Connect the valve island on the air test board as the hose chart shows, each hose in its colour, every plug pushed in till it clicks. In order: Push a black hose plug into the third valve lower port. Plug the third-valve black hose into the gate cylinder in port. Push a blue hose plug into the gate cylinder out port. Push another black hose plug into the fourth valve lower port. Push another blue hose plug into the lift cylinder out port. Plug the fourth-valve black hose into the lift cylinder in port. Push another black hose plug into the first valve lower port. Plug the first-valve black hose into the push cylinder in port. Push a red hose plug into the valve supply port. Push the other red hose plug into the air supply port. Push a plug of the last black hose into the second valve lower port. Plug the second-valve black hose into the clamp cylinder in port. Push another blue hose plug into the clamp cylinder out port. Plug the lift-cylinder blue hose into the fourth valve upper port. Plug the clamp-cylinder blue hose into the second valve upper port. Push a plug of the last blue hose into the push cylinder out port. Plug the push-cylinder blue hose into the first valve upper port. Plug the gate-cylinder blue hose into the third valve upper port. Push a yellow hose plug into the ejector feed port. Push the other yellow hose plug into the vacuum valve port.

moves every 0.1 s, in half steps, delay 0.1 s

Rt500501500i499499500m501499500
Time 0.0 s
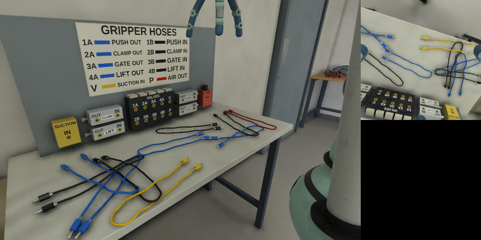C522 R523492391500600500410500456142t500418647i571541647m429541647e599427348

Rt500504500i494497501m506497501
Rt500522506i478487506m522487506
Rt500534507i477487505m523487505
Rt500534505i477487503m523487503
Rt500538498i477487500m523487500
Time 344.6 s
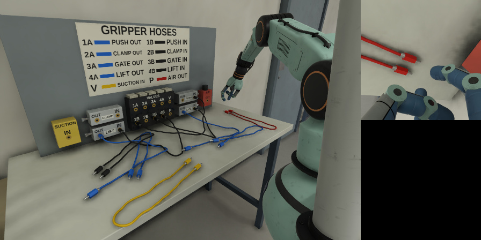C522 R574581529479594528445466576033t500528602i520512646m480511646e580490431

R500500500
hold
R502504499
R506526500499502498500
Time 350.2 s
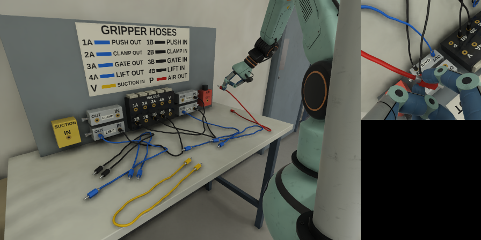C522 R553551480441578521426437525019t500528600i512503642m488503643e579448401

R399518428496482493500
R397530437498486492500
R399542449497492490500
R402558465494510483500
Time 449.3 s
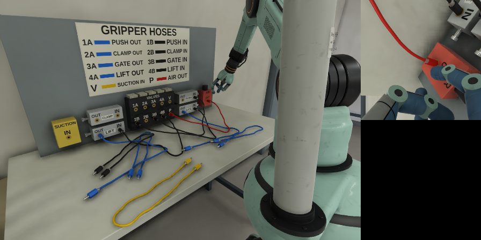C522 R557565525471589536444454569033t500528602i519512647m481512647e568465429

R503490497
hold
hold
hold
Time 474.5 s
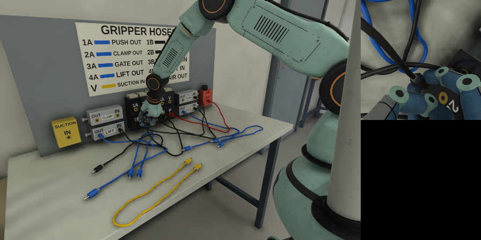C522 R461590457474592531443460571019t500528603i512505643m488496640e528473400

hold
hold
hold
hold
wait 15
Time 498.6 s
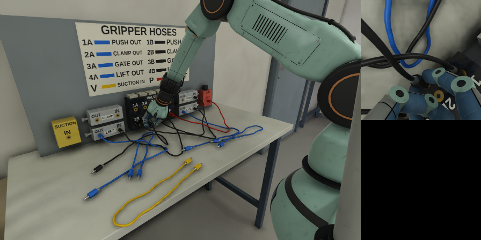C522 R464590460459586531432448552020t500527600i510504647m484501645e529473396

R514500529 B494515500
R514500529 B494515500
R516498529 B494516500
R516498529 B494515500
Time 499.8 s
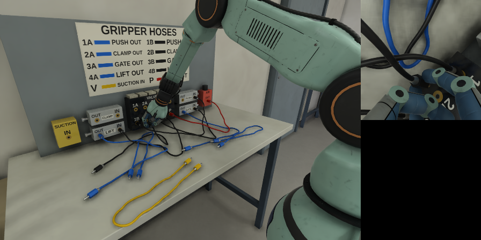C522 R464590460458586531432448552020t500528600i510504647m484501645e525478387

R509500514 B497508500
R508500512 B497507500
R506500511 B498505500
R505500509 B498504500
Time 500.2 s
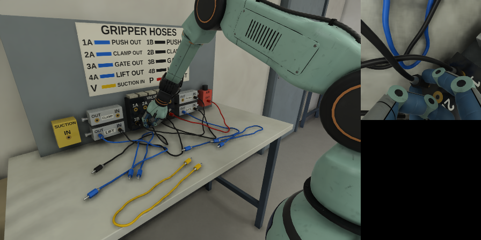C522 R463590459459586531432448552020t500528600i510504647m484501645e524479385

B499503500
R501500502
hold
hold
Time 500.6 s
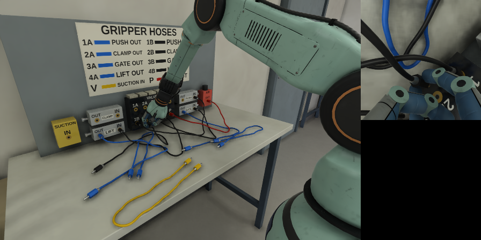C522 R463590459459586531432448552020t500527600i510504647m484501645e523479384

hold
hold
hold
hold
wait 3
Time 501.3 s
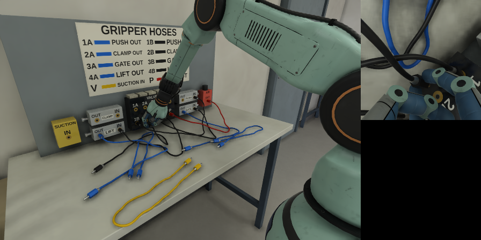C522 R464590459458586531432448552020t500527600i510504647m484501645e524479384

hold
hold
hold
hold
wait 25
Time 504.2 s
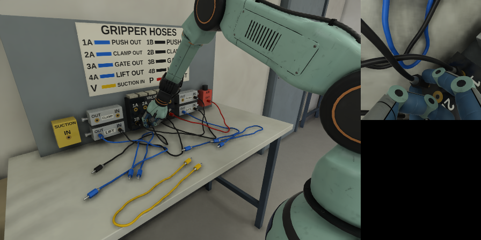C522 R464590459458586531432448552020t500527600i510504647m484501645e523479384

hold
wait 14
R497488505
R494478513
R493478517
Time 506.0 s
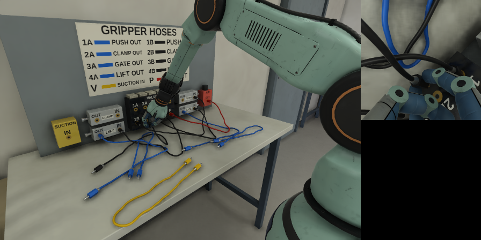C522 R463589460458586531432448552020t500528600i510504647m484501645e524479384

R493486517
R495494510
R499498503
hold
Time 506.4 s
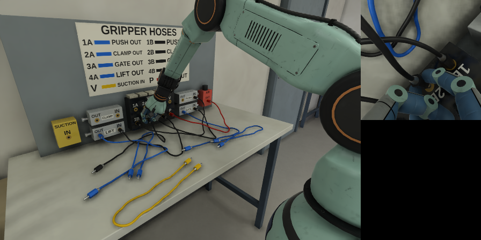C522 R462586463458586531432448552020t500528600i510505647m484501645e524480384

hold
hold
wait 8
R499502504
R501504508
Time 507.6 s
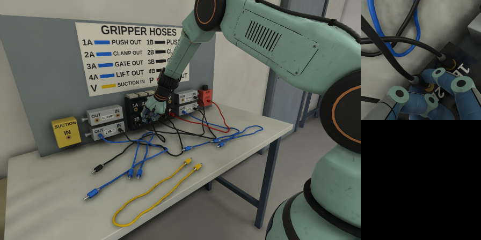C522 R462586463458585531432448552020t500527600i510505647m484501645e524479384

R501504508
R498504507
R497504505
R499502504
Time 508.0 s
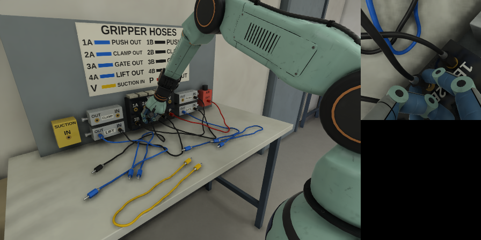C522 R462587465458586531432448552020t500528600i510505647m484500645e524481385

R499500504
R499502504
R499502504
R499502504
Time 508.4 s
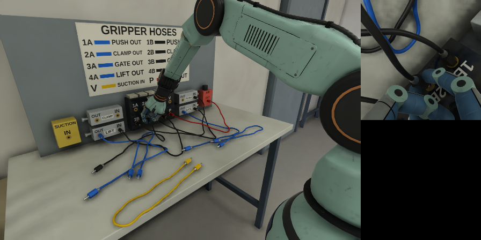C522 R461587465458585531432448552020t500528600i510505647m484500645e523482386

R497502505
R500500500
hold
hold
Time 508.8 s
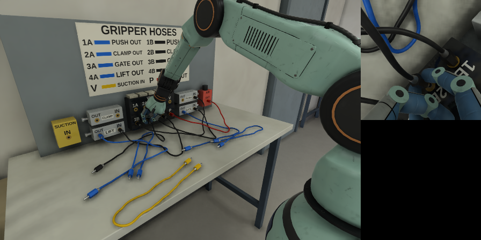C522 R461587466458586531432448552020t500528600i510504647m485499644e523483386

hold
hold
hold
R499500503500502500500
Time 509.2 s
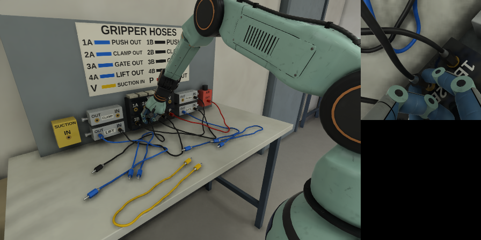C522 R461587466458585531432448552020t500528600i510504647m485499644e523483386

R497502505
R497502505502502499500
R497502505502504499500
hold
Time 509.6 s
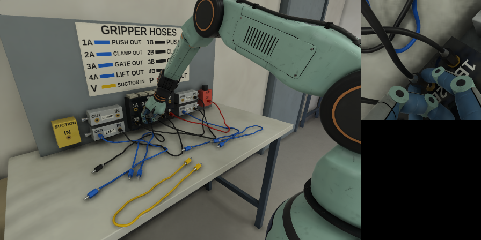C522 R461587466459585532433448553020t500527600i511503647m485498644e523483386

hold
hold
R503502503501496504500
R506502504504494505500
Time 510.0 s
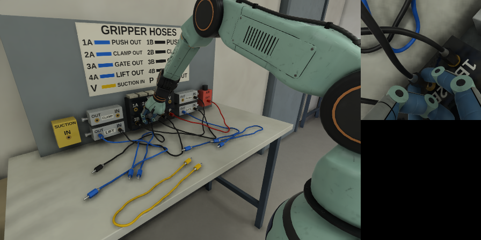C522 R461588466460585533433448553020t500528600i511503646m486498643e523483386

R501500508503496503500
R495500510
R491500511
R492498513
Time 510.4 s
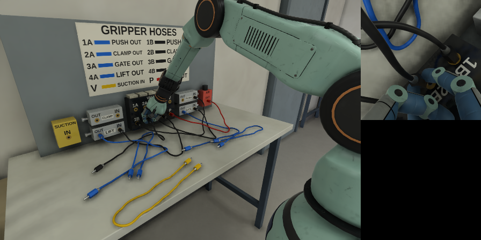C522 R461588467457584533433446550019t500528600i511504647m487496642e524483387

R492498513
R493498511
R494500508
Rt500500498
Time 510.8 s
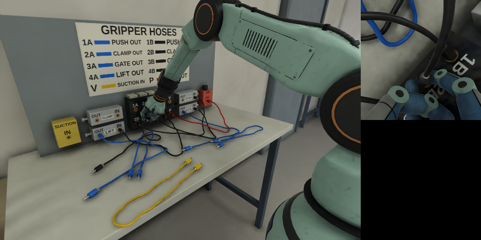C522 R460587469457584533433446551019t500528600i510508647m492491638e523485387

R500502500t500500499i490496495
R503502497
R503502497t500500501i490495495
Rt500500502
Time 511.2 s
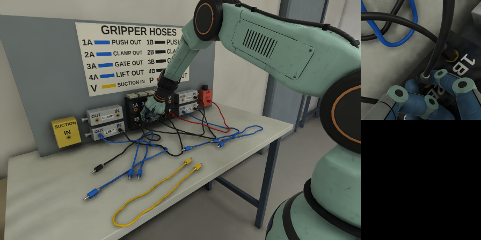C522 R460587469457584533433446550019t500528599i510509647m492492639e523485387

Ri490492494m505507500
hold
Rt500500498i506503500m491505504
Rm495503500
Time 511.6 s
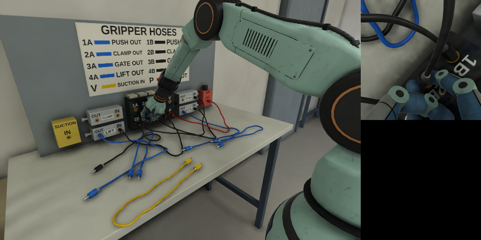C522 R460588469457584533433446550019t500528601i510510648m492493639e523485387

Rm495503500
Ri505504499m495504499
Ri505505499m493504501
Rt500500501i506507501m491505503
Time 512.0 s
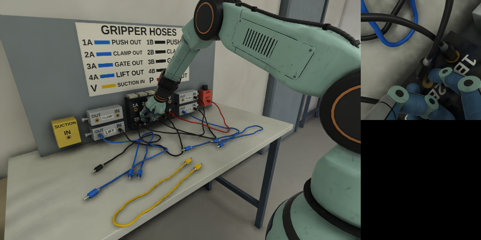C522 R460588469457584533433446550025t500528599i515512647m486496639e523485387

Ri505507502m491505503
Rt500500502i500504502m489506504
Ri495501501m489507504
Rt500501502i493500500m489508504
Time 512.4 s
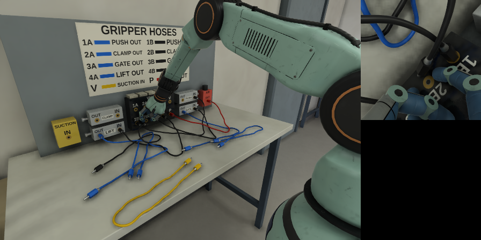C522 R461588468457584533433446551033t500528600i519516647m478500641e524485387

Ri493500501m489510504
Ri494499500m490511504
Ri497498501m492512504
R499496504i501498500m493513503
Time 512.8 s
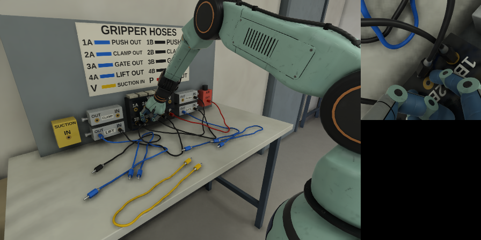C522 R461588468457584533433446551033t500529602i513514648m474501643e523484387

R502480499500500500500i504499500m494514503
R504460494498502501500i504501499m495514502
R503458491496504499500m498512501
R502478493i502501500m502506499
